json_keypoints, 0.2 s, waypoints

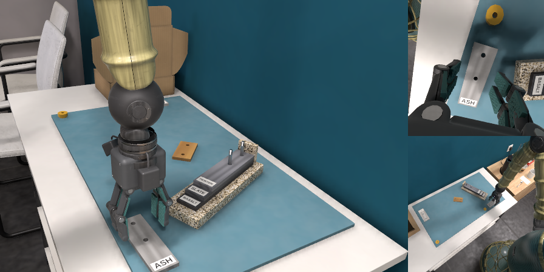R 407 -441 59, 0 -1 -100, 86 -51 0, 67. Base. Camera -57 -766 515, 82 37 -45, 43 -90 5
{"arm": {"points": [407.1, -440.5, 178.9, 369.7, -419.2, 58.8, 444.4, -463.2, 59.0]}, "base": [0.0, 0.0, 0.000]}

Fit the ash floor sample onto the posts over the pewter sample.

{"arm": {"points": [411.0, -440.2, 147.5, 373.5, -418.9, 27.4, 448.2, -462.8, 27.6]}, "base": [0.3, 0.0, 0.000]}
